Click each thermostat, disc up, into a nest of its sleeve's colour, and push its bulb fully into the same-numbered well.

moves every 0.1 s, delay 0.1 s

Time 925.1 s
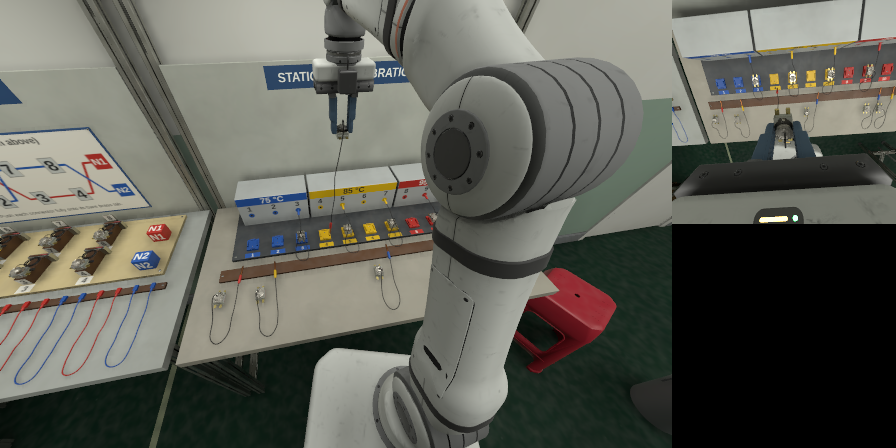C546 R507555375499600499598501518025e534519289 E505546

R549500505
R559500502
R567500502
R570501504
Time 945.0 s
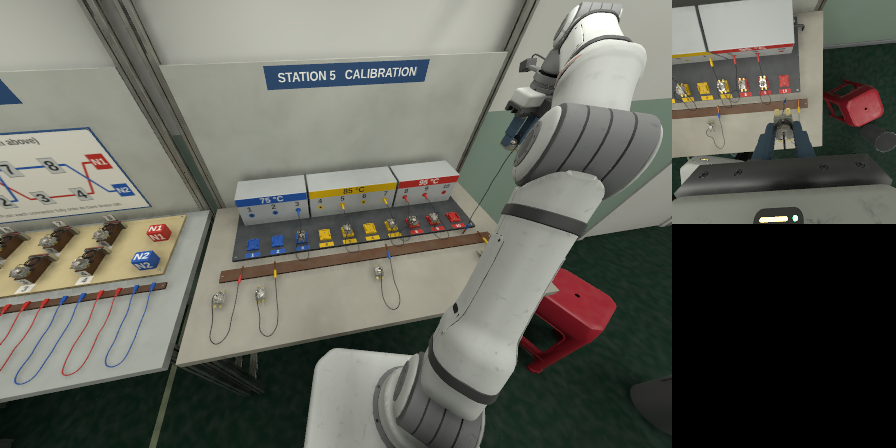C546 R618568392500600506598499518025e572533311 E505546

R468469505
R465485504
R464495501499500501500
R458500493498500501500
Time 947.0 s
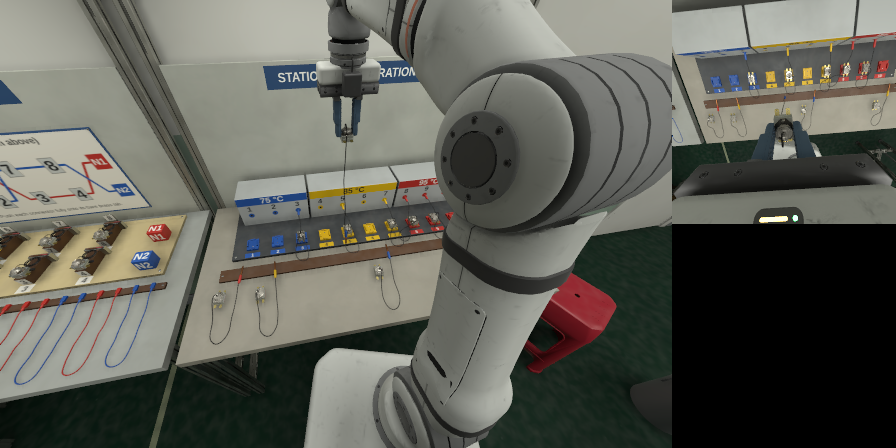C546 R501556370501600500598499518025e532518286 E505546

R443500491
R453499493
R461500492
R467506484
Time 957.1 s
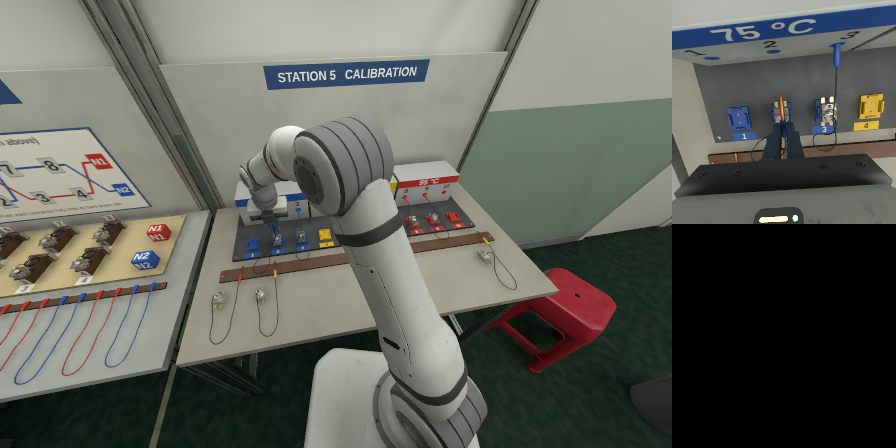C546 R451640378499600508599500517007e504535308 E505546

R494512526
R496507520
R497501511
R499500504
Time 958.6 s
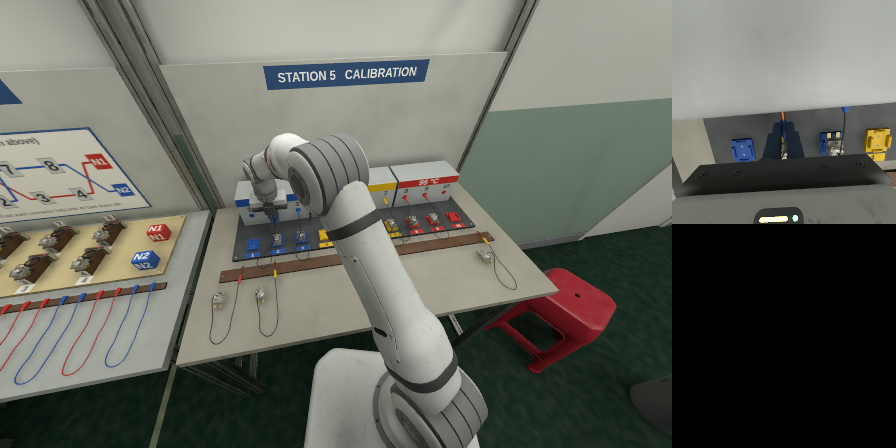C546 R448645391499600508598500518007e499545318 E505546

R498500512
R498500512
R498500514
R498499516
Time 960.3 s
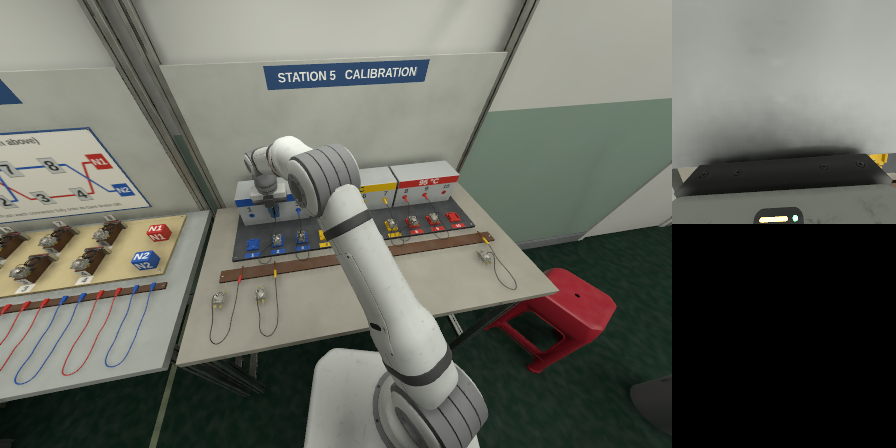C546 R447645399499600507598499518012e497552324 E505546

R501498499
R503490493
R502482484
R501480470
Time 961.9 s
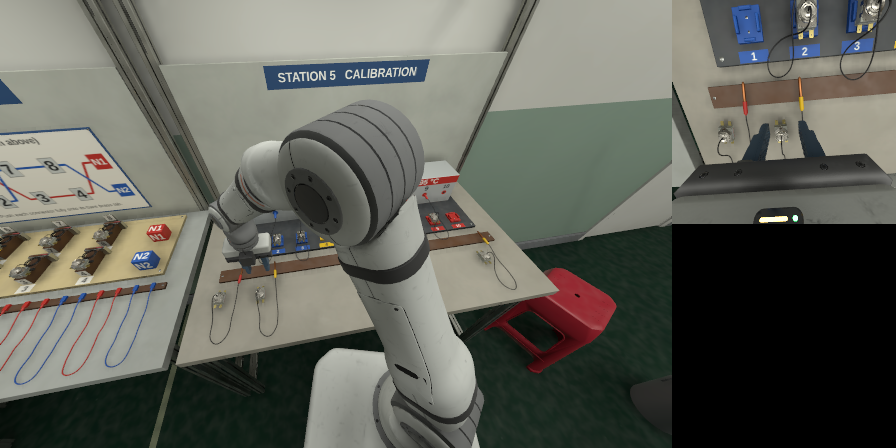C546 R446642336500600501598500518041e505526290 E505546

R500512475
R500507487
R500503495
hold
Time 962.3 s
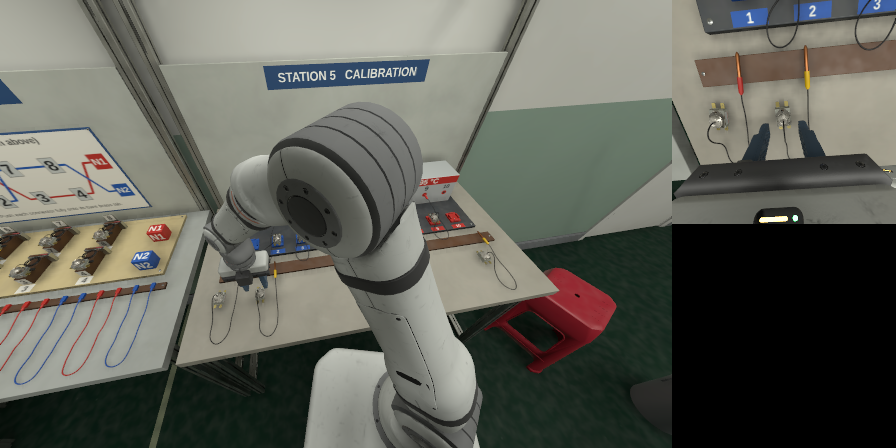C546 R446646327501600500598499518041e504526287 E505546

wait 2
R500507500500498500500
R499514500500497500500
R499520500
R499520500500499501500
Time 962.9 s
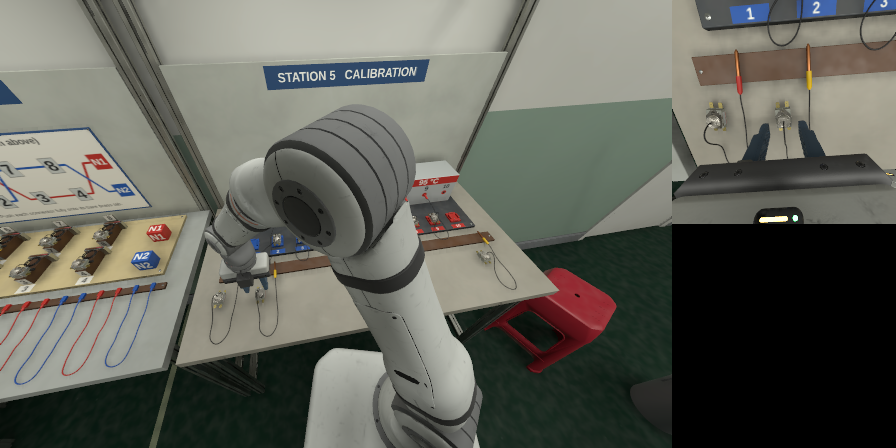C546 R446649327501600500598499520041e502527288 E505546

R500518500
R500514500500499500500
R501508500
hold
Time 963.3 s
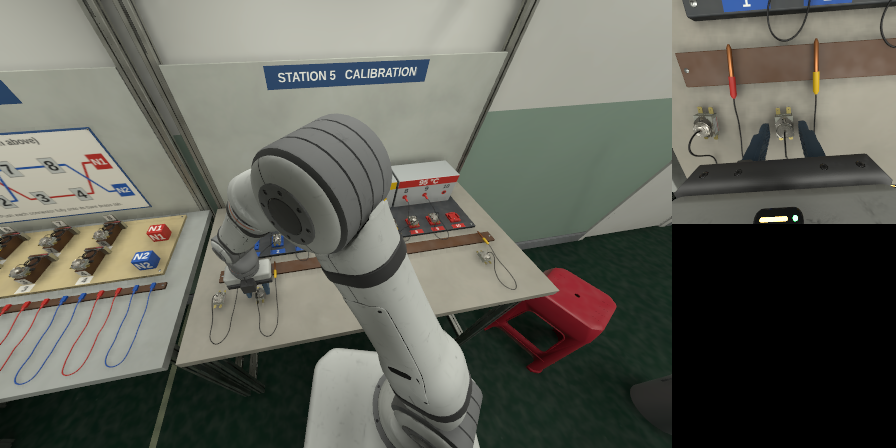C546 R446656327500600500598500521041e499529290 E505546

R500500500
R500500500500500500473
hold
hold
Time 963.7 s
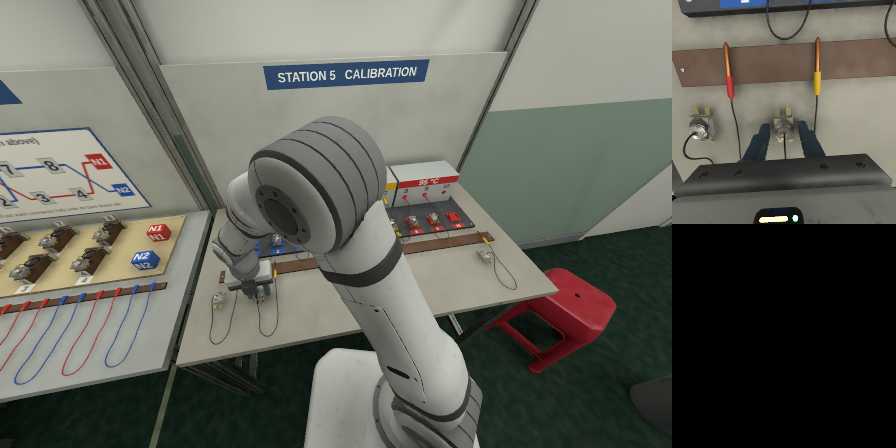C546 R446657327501600500598499521040e498530291 E505546

hold
hold
hold
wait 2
R499487501
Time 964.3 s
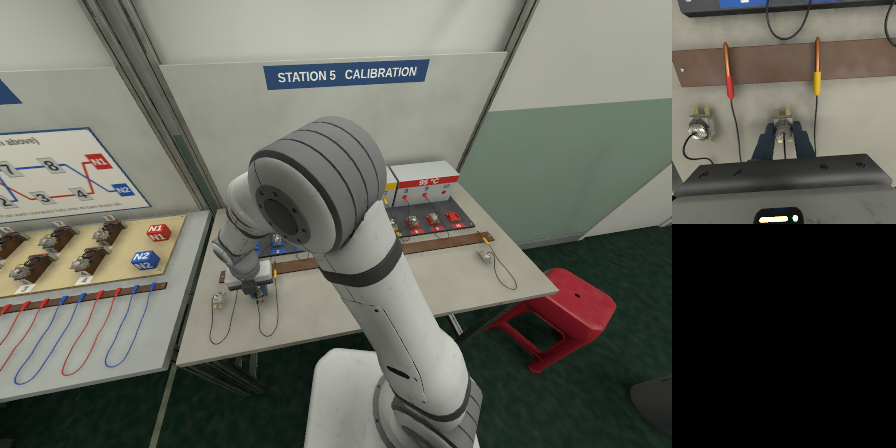C546 R446657327501600500598499521025e498530291 E505546

R499473503
R500455508
R501445514
R503438523500501500500
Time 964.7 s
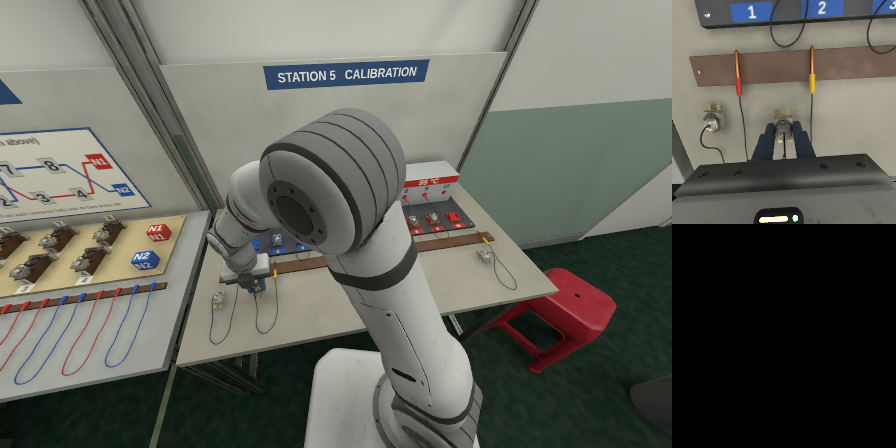C546 R446647328501600500598499521025e503527288 E505546

R504437531
R505437537500501500500
R506438539500501500500
R506438539
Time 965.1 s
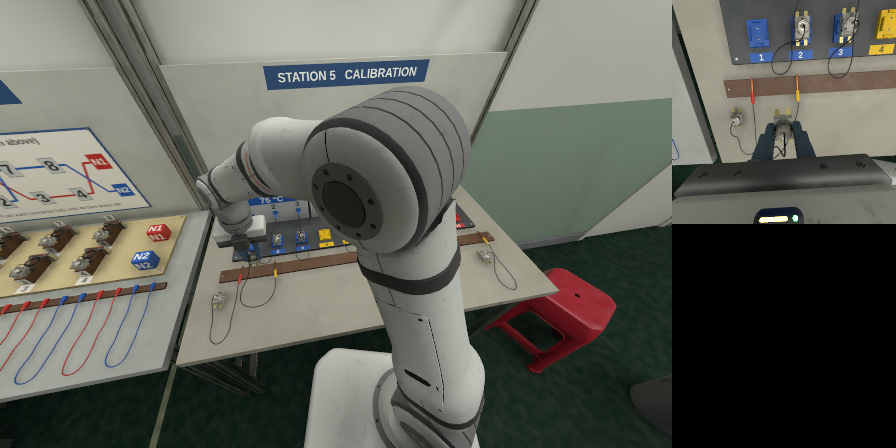C546 R447622340500600499598500520025e512523286 E505546

R506438538500501500500
R505436534500502500500
R505434528
R503431520
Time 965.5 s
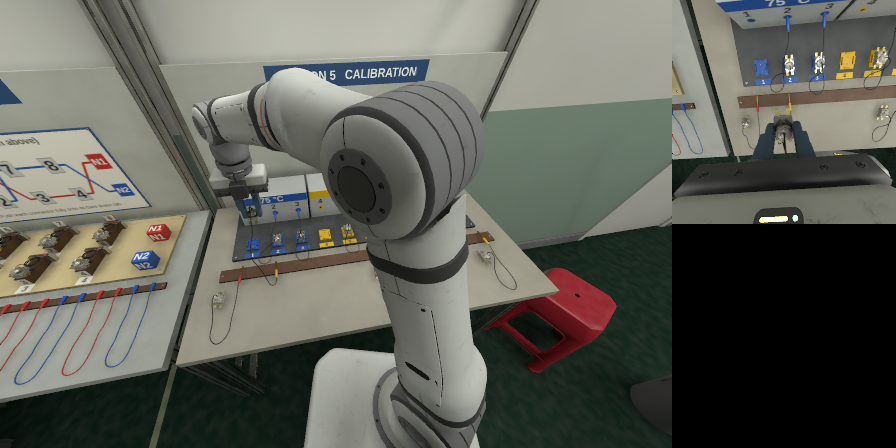C546 R450597355500600499598500519025e514523289 E505546

R503431514
R507434510
R514441510
R523456514
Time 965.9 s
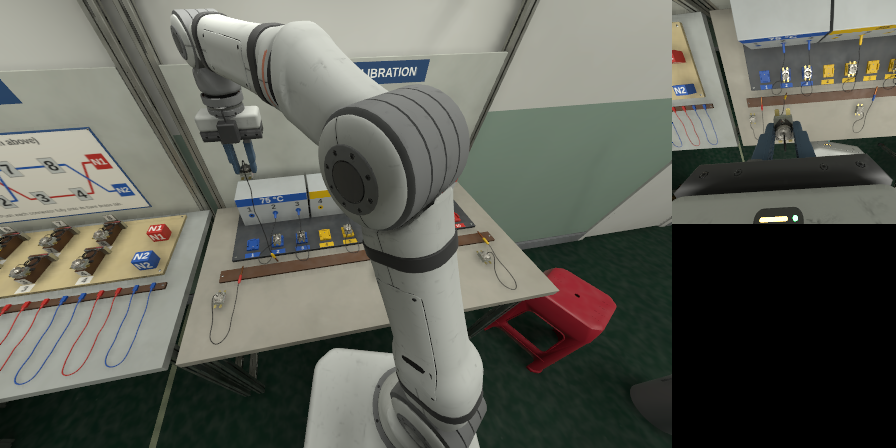C546 R452569361500600499598500518025e513524293 E505546

R529471517500500499500
R534486518
R535494515
R536499509
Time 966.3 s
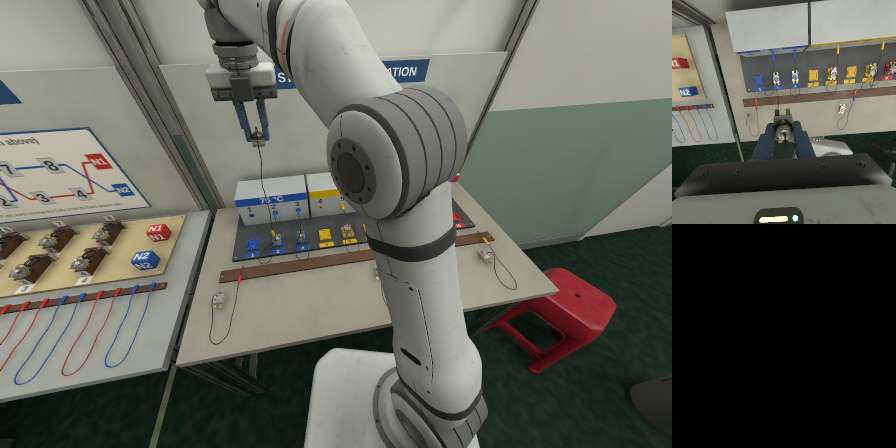C546 R462556367500600499598500518025e515525296 E505546

R537500503
R539500499
R540501495
R541506487
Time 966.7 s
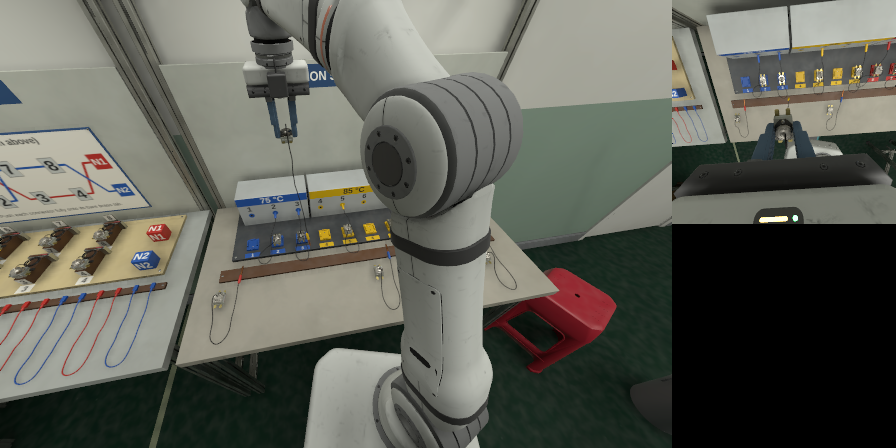C546 R479555370500600499598500518025e525521291 E505546

R541513479
R536525472
R528538470
R517553471
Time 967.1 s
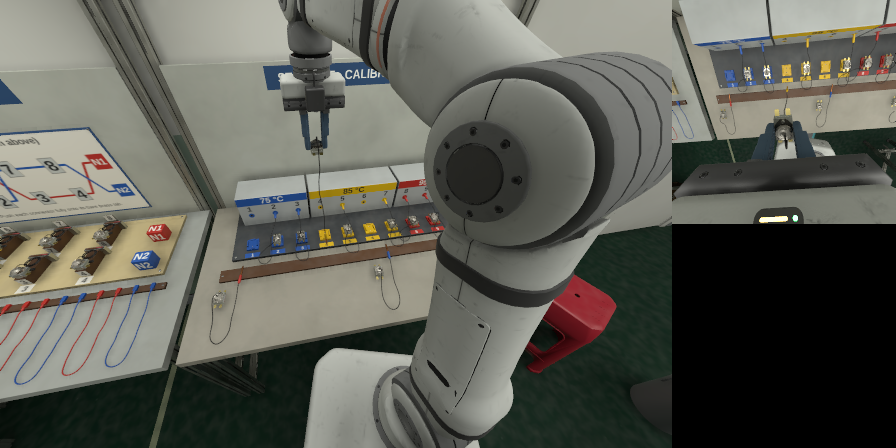C546 R493561362500600499598500518025e533517280 E505546

R509561475
R502564487
R499563500
R496561518
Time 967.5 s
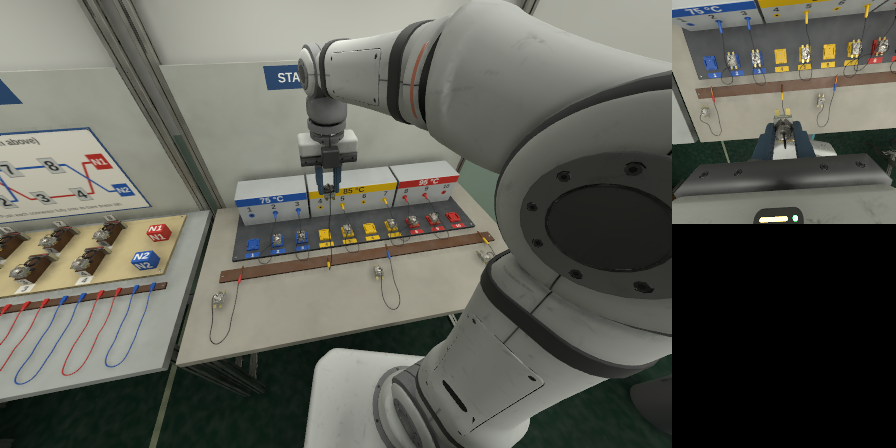C546 R498584353500600499598500518025e538515270 E505546

R494559532
R493557542
R492556544
R492554543
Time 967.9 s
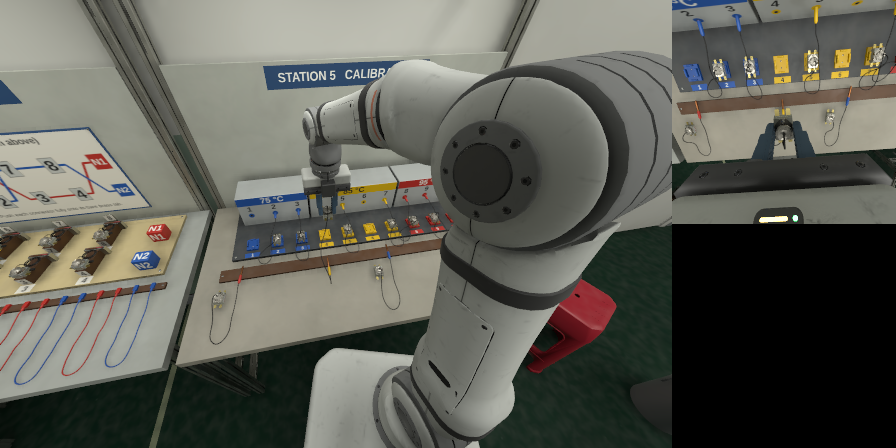C546 R496608363500600499598500518025e532518284 E505546

R493551540
R494545531
R496538523
R497534516
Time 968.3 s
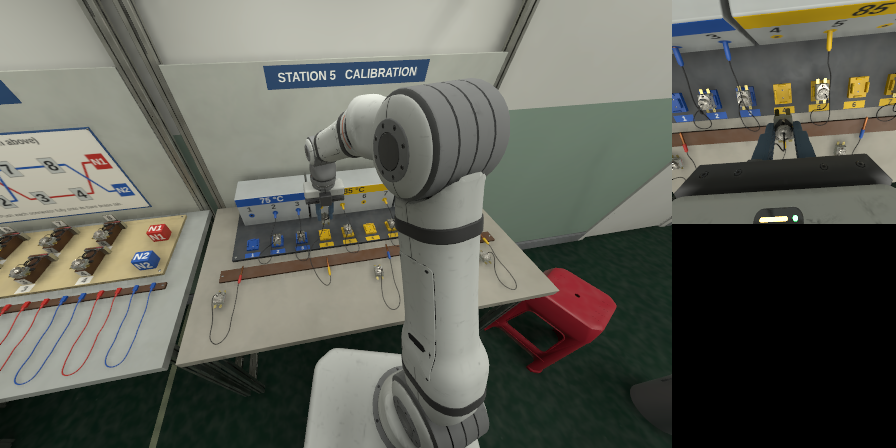C546 R493629378500600498598500518025e525526303 E505546

R498533512
R499530507
R499523504
R500513501
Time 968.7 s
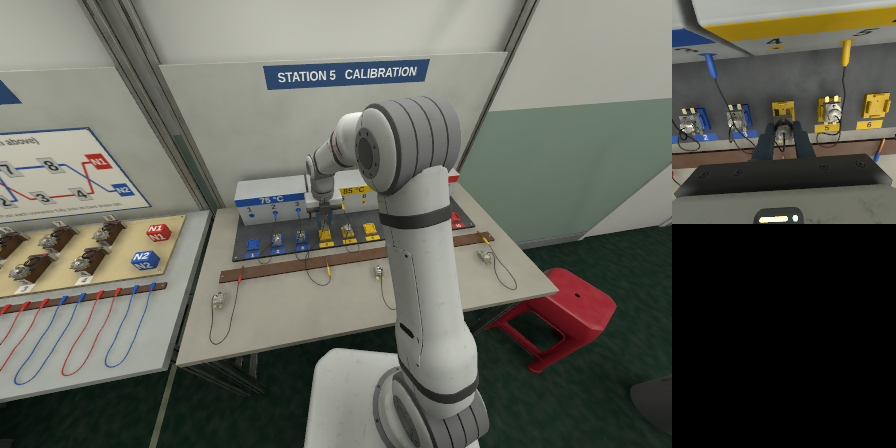C546 R493643383500600499598500518025e521532312 E505546

R500505500
hold
hold
hold
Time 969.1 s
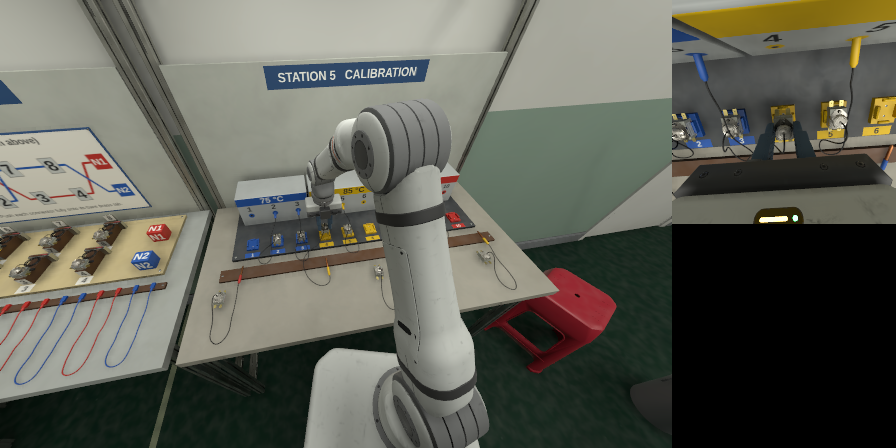C546 R492646384500600499598500518025e521533314 E505546

R500505500
R500511499
R500515499
R500512499
R500511500
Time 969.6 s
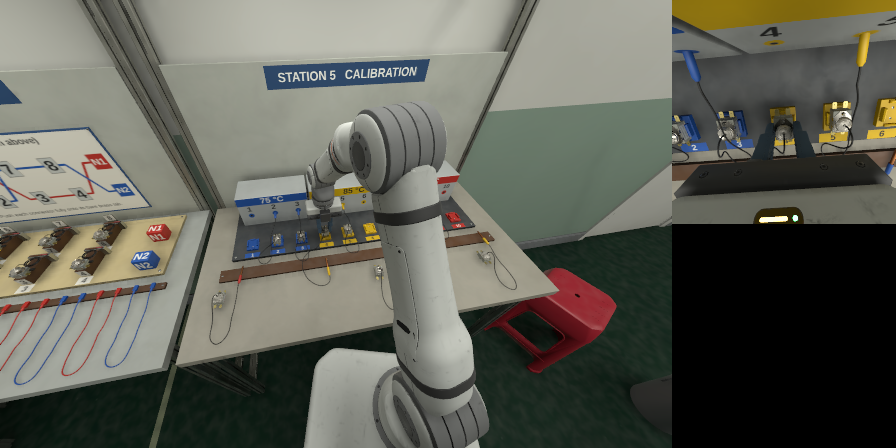C546 R492651384500600499598500518025e520534316 E505546

R500511500
R500514500
R500517500
R500517500500500500500
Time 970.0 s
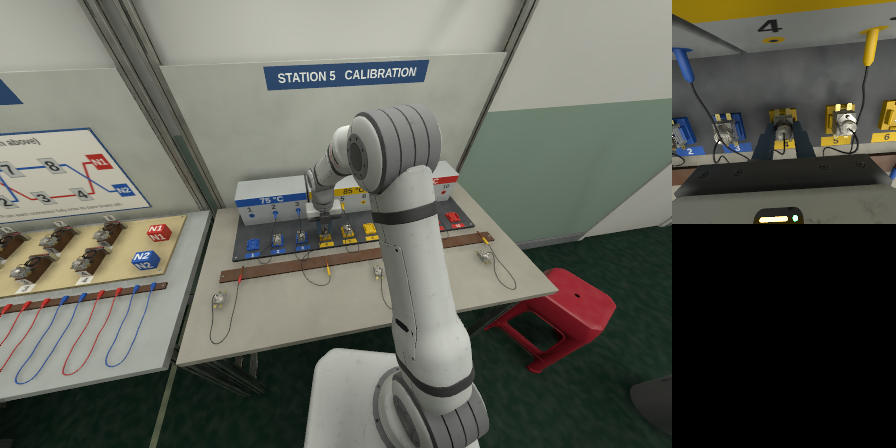C546 R492652384500600500598500518025e519535317 E505546

hold
hold
R500510500
R500503500
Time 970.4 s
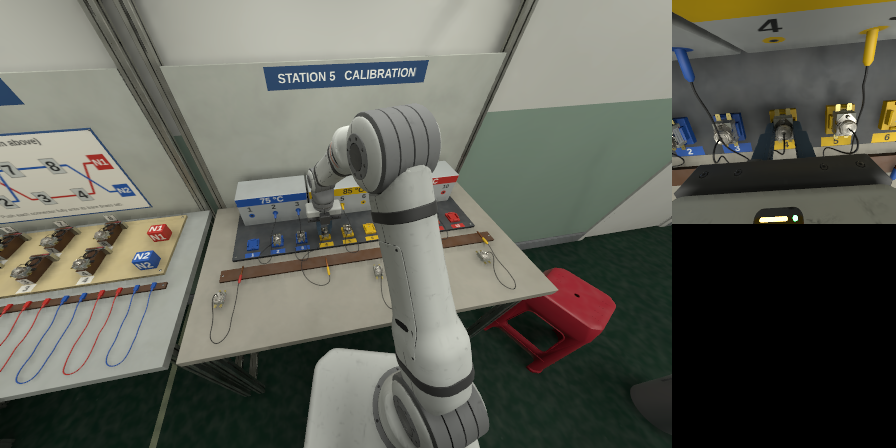C546 R492652385500600500598500518025e519535318 E505546

R500501500
R500501500499500500511
hold
R500500500
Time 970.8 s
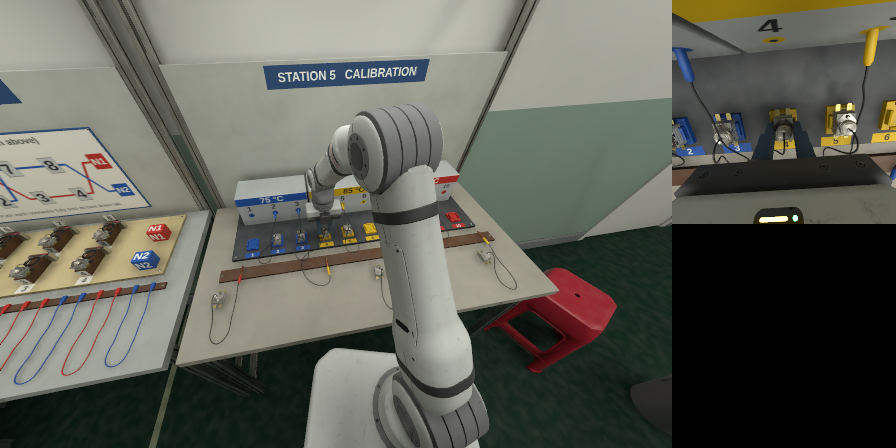C546 R492652384500600500598500518025e519535316 E505546

hold
R500496500
R500487499
R500477498
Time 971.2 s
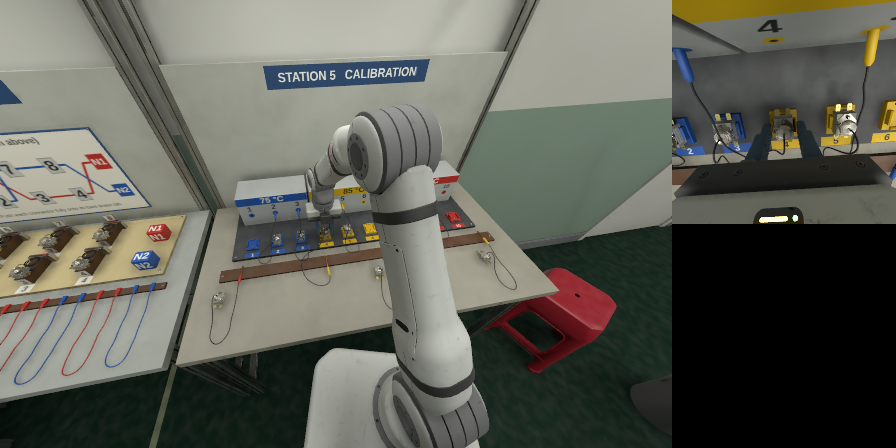C546 R492652384500600499598500518036e520535316 E505546

R501470495
R501470491501500500488
R502479481
R504489469502500500500
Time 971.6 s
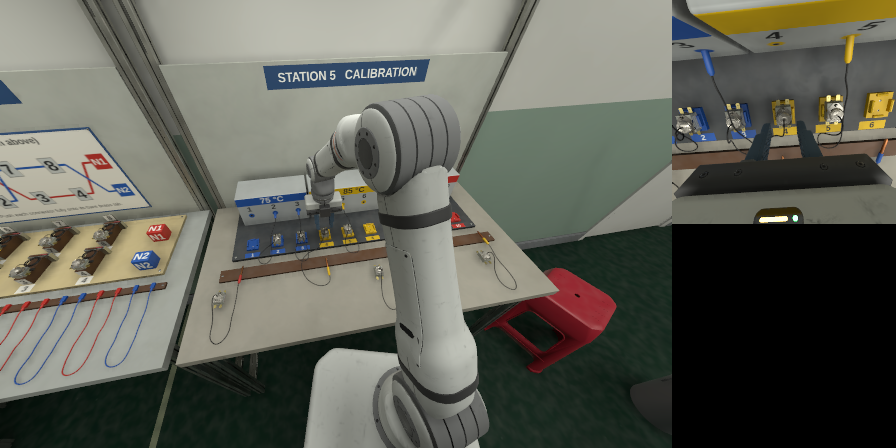C546 R493640381500600500598500518036e522529308 E505546

R505497457502499500500
R506500451503499501500
R505504451503499501500
R505507456503499501500
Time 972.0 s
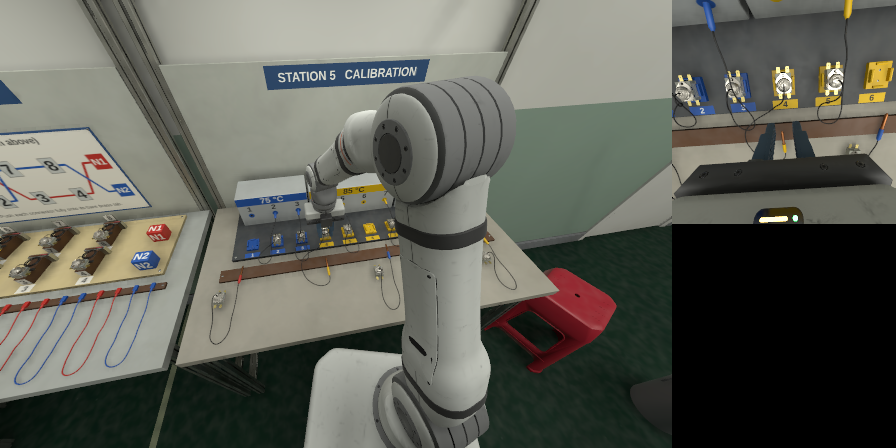C546 R494639367500600503598500519024e525523297 E505546

R504512463502499500500
R504515469502500500500
R503516476
R502514482501500500500
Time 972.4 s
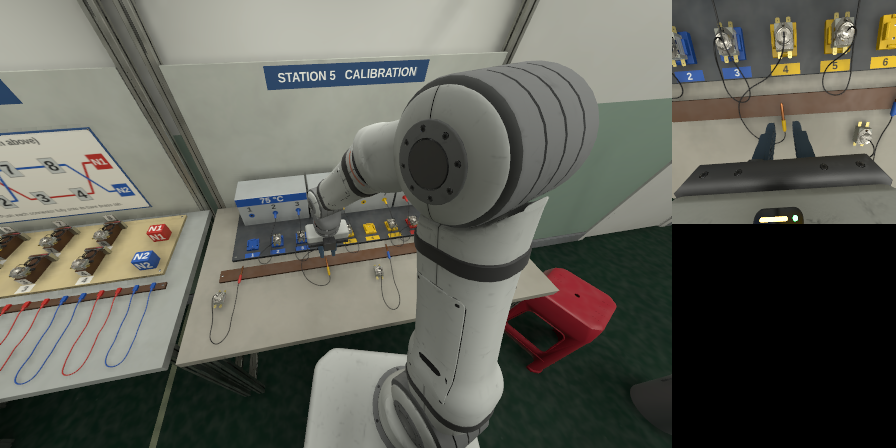C546 R496643351499600507598500520024e528519288 E505546

R501509490
hold
R500500500
hold
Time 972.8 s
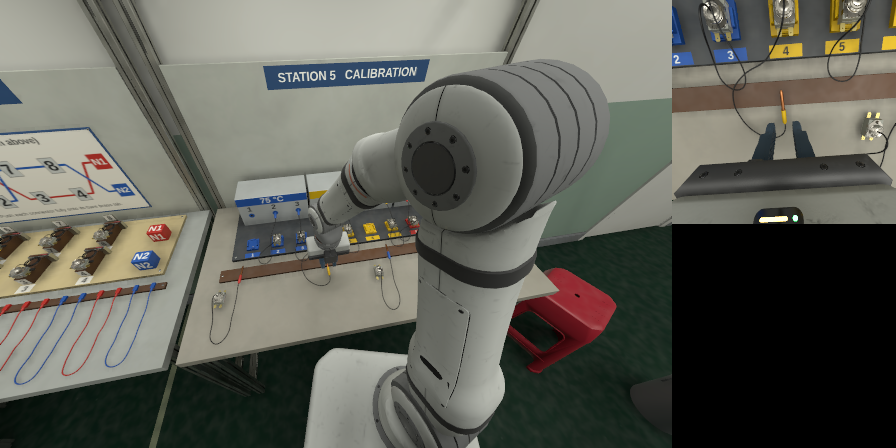C546 R497647346499600508598499520024e528519286 E505546

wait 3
R500504500503499501493
R500509501507499502500
R501514501510499502500
R500516501511499502500
